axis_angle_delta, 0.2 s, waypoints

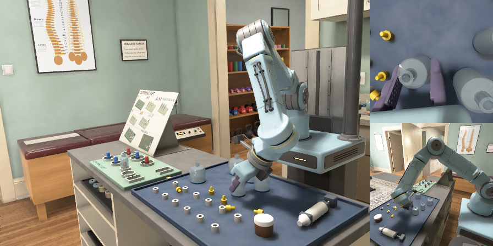R 529 181 38, 11 -56 -82, -98 -18 0, 40. Base. Camera 1108 762 373, -55 -81 -18, -82 57 -6

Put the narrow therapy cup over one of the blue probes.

position: 0.0 0.0 0.1; rotation: 0.64 -0.22 0.74 0.1; gripper: 3.7
base: 0.0 0.0 0.0
